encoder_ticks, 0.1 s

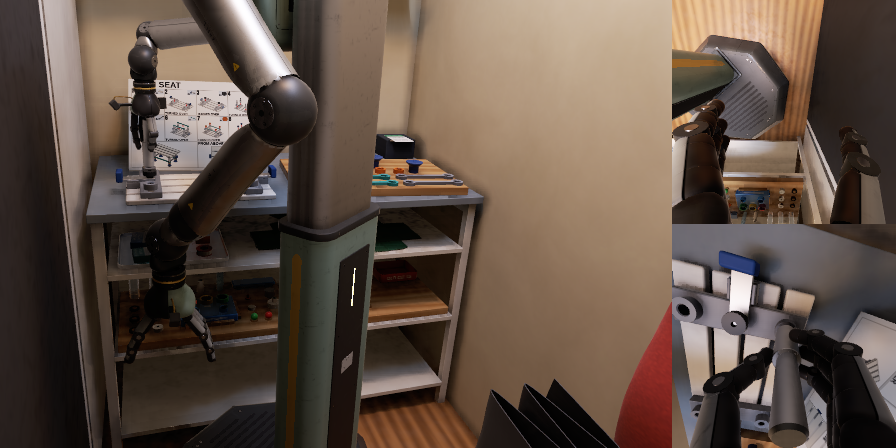R joints 59 17 -57 47 -84 -37 131, 620 -183 917, -1 -1 -100, 93 -37 0, 26, tips 0 -20 144, 23 15 145, 0 24 147, -23 15 145. L joints -49 2 0 97 0 -48 -131, 75 251 671, 0 2 -100, 66 75 1, 126, tips 0 76 145, 23 -74 147, 0 -74 147, -23 -74 147. Torso joints 904. Base. Camera -646 889 1301, 47 -81 -35, -85 -52 6
2717,2239,1402,2583,1090,1629,3540,26,0,-20,144,23,15,145,0,24,147,-23,15,145,1490,2066,2050,3151,2051,1502,561,126,0,76,145,23,-74,147,0,-74,147,-23,-74,147,904,0,0,2048

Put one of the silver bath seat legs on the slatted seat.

2713,2233,1412,2579,1091,1617,3849,11,0,-13,142,23,16,145,0,11,144,-23,15,145,1490,2066,2050,3151,2051,1502,561,126,0,76,145,23,-74,147,0,-74,147,-23,-74,147,904,0,0,2048
